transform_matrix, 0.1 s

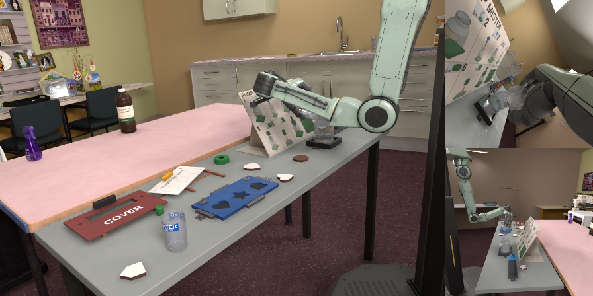R 278 -345 180, -55 -30 -78, -27 -82 51, 45, tips 20 19 149, 27 84 150, 5 84 150, -16 77 145. Base. Camera 480 940 458, 9 -95 -31, -99 -6 -9
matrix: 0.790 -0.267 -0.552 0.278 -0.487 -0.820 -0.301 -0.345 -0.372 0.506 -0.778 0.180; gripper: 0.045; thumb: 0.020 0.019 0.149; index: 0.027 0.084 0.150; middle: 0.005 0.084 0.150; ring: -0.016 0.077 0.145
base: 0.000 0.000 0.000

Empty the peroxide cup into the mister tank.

matrix: 0.851 -0.247 -0.463 0.324 -0.413 -0.860 -0.300 -0.314 -0.324 0.446 -0.834 0.179; gripper: 0.031; thumb: 0.021 0.038 0.146; index: 0.027 0.072 0.148; middle: 0.005 0.078 0.148
